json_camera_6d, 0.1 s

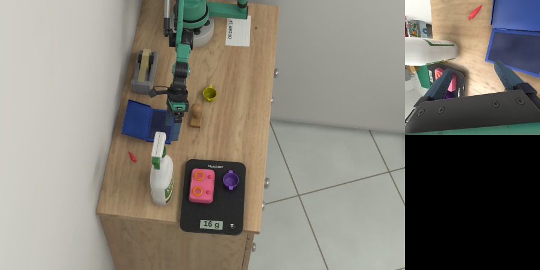R -85 -17 1884, -16 87 47, -23 -49 84, 76. Camera 1698, 1 -50 -86
{"arm": {"position": [-0.085, -0.017, 1.884], "rotation": [-0.960, -0.024, -0.278, -0.231, -0.491, 0.840], "gripper": 0.076}}

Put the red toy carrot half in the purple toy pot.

{"arm": {"position": [-0.098, -0.018, 1.887], "rotation": [-0.985, -0.095, -0.143, -0.072, -0.530, 0.845], "gripper": 0.076}}
